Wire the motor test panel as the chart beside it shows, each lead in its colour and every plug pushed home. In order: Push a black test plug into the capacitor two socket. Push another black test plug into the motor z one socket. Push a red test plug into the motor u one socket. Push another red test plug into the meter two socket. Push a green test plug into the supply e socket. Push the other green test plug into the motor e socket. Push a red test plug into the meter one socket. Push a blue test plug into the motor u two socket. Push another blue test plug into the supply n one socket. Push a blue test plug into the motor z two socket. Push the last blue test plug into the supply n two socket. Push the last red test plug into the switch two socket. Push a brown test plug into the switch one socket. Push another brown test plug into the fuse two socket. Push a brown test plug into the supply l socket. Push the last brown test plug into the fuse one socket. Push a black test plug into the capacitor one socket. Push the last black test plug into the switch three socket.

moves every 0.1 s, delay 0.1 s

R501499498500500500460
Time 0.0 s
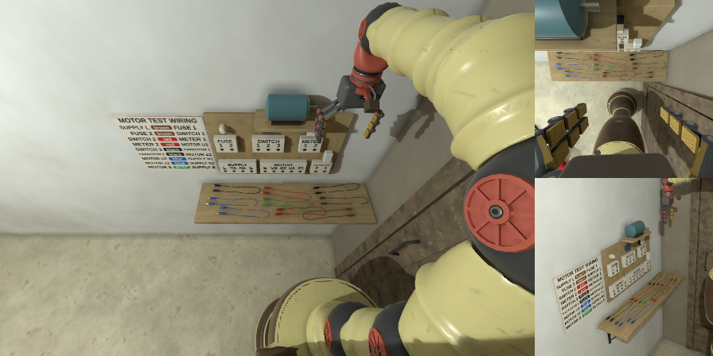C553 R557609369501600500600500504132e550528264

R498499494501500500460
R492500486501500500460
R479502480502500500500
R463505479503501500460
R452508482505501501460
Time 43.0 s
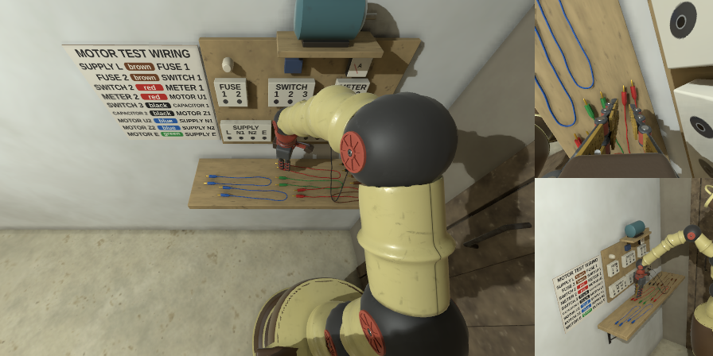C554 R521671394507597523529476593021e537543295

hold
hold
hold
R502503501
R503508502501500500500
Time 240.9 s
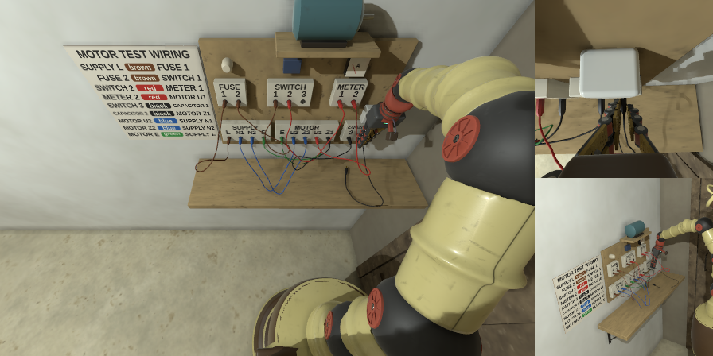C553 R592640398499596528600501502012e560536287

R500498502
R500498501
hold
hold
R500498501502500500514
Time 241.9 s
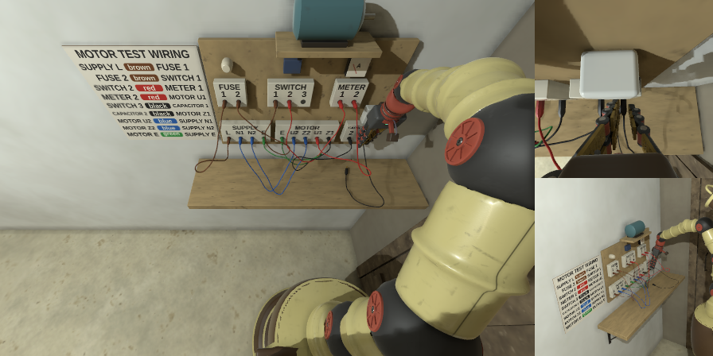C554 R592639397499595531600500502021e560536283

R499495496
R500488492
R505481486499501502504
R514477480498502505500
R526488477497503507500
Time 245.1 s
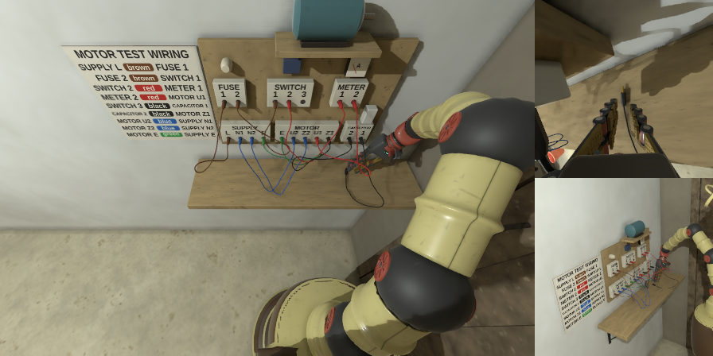C554 R592672391459591511587542475025e578551305

hold
R497502499
R495507499500499500500
R493511500
R492511501501499500500
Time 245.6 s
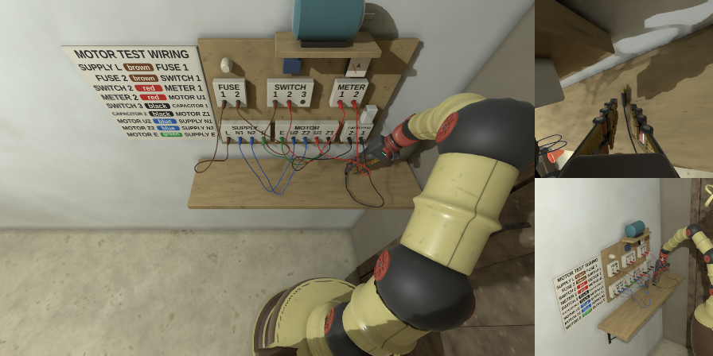C554 R591675391459591511587542476025e578553307

R493510500
R495508499
R497505499
R498502499
R498502499500500500486
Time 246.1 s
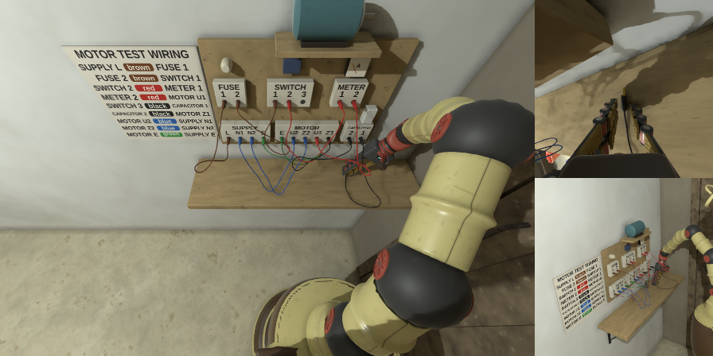C554 R589679391459591512587543477025e578554308

hold
hold
hold
hold
R499499499500500500500
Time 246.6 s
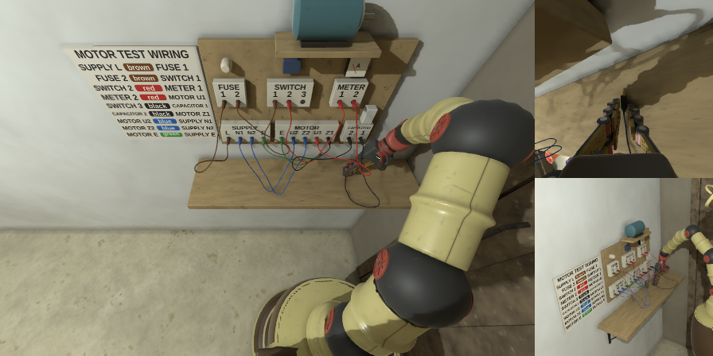C554 R589680391459591511588542477012e578554308

R501498498500500499497
R509498496499500495500
R518497493498500490500
R523497492497500487500
R522498492496500488508
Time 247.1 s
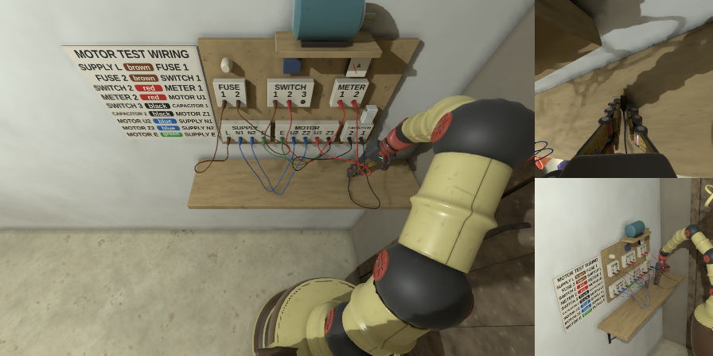C554 R595679389470595509592532476012e577552307

R514498494497500492500
R505499497499500496500
hold
hold
hold
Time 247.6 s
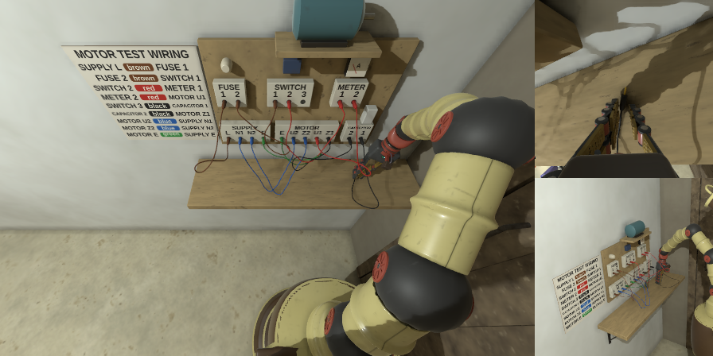C554 R599679388477597507594524475020e576552306

hold
R499499499
R498501499
R498502499
R499502499
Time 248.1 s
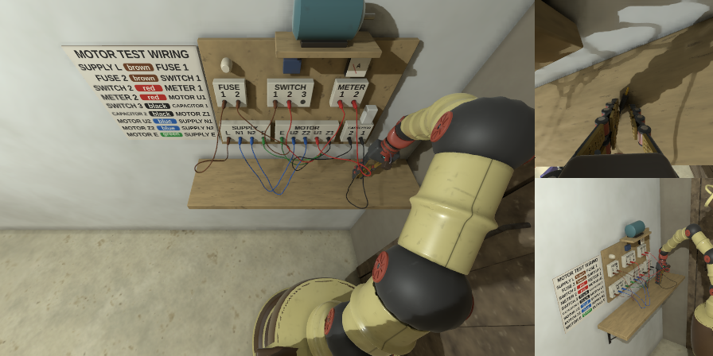C554 R599680388477597507594524475020e576552306

R499502499500500500481
hold
R498502499
hold
hold
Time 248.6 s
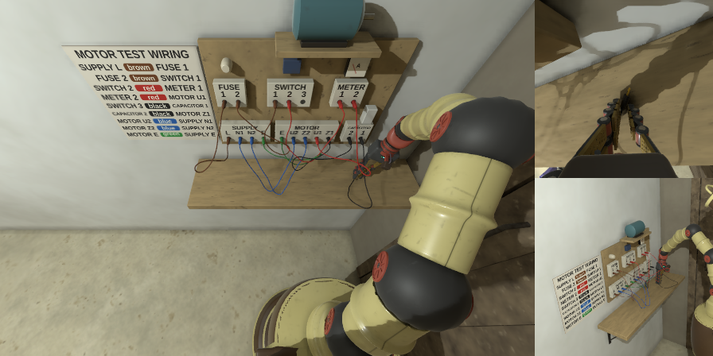C554 R599680389477597507594524475014e576552307

hold
hold
hold
hold
hold
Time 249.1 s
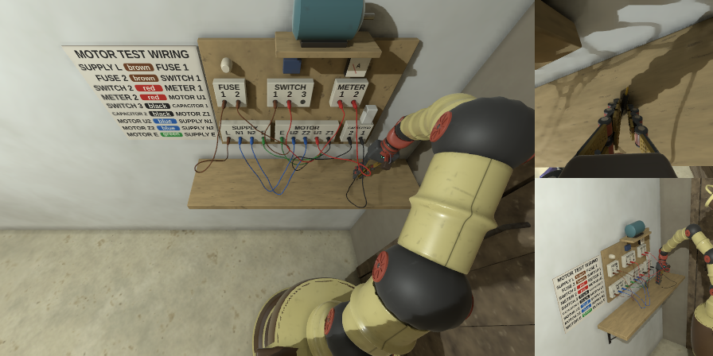C554 R599680389477597507594524475012e577552307

hold
hold
hold
R499500498
R499499498500500500514
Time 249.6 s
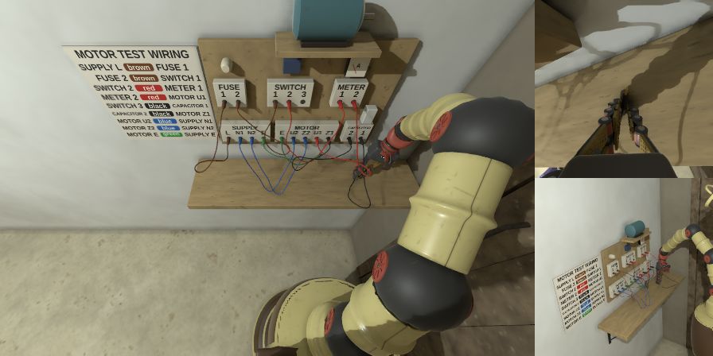C554 R599680388477597507594524475012e577552307

R499498498500500500512
hold
hold
R499499499
hold
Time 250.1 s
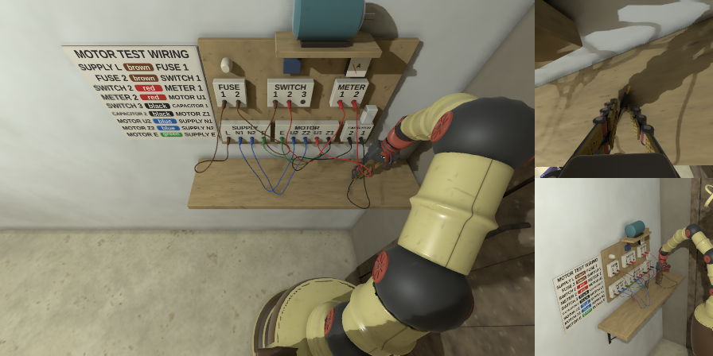C554 R599680388477597507594524475024e577552306

R499499499500501500500
R499499500500506500500
R499499501500512500500
R500499501500515500500
R500499502500515500500
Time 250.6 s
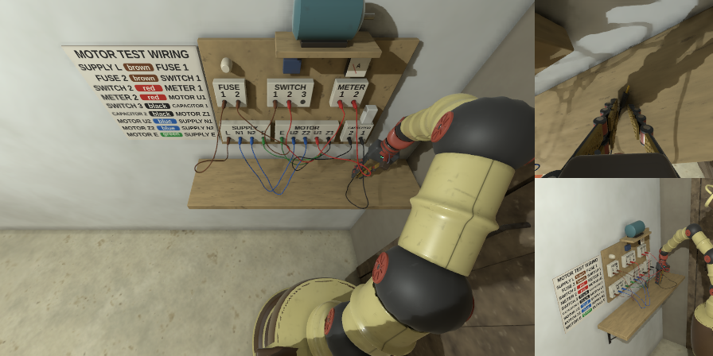C554 R599680389478597509590524462024e576551306

hold
R499499500500504500500
hold
hold
R501499504501500500497
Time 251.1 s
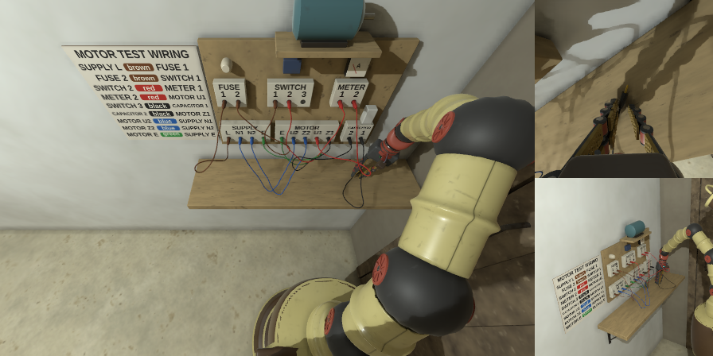C554 R599680389479597511586524455024e576551305

R503499508
R503501508
R501502504500500500477
hold
hold
